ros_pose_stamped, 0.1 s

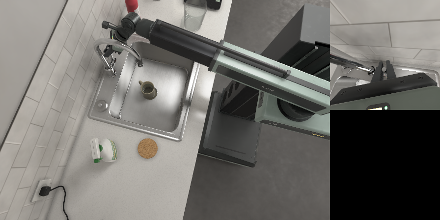R -7 -896 1026, 25 -56 -79, -93 -35 -5, 12. Camera 431 -469 1979, -23 -7 -97, -26 97 -1
pose: {position: {x: -0.0075, y: -0.8964, z: 1.0264}, orientation: {x: 0.773, y: -0.543, z: 0.280, w: 0.168}}
gripper: {position: 0.0119}

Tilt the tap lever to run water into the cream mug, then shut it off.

pose: {position: {x: -0.0084, y: -0.8998, z: 1.0263}, orientation: {x: 0.778, y: -0.538, z: 0.267, w: 0.183}}
gripper: {position: 0.0359}
